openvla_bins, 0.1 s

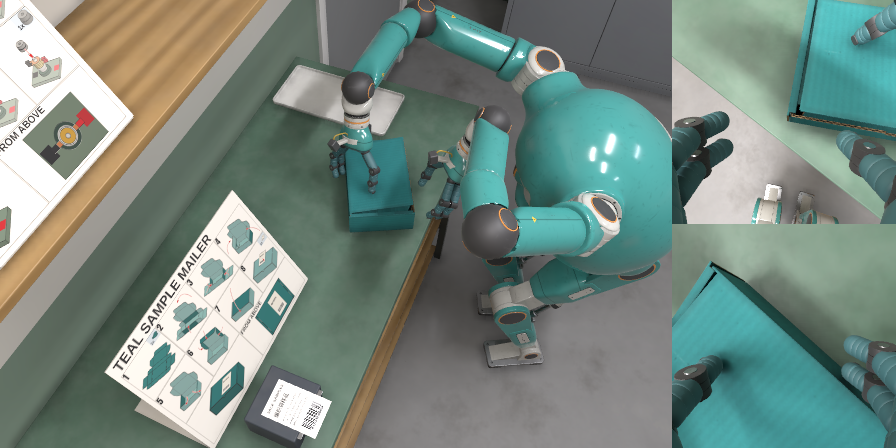R 46 -111 1438, -1 82 58, -71 -41 57, 93, tips 0 -57 145, 12 53 146, -12 53 146. L 213 -62 1341, -44 61 66, -18 -78 60, 81, tips 0 50 146, 12 -49 147, -12 -48 146. Base. Camera 1199, -4 -57 -82

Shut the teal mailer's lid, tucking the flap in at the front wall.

128 129 129 134 126 128 189 128 128 128 128 128 128 128 128 128 116 134 117 129 136 140 154 128 130 128 128 128 128 128 128 128 128 128 128
